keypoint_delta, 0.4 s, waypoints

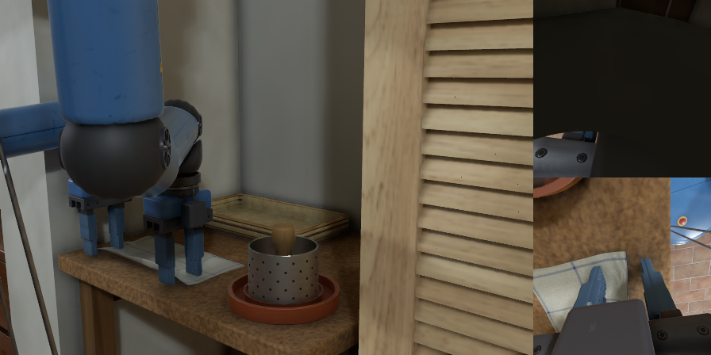R -135 311 869, -1 100 0, -68 0 -73, 42. L -289 311 1011, 0 100 0, 68 0 74, 42. Base. Camera 330, 0 19 98, 100 1 0

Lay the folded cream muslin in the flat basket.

R497473496 L497474497 B500500500
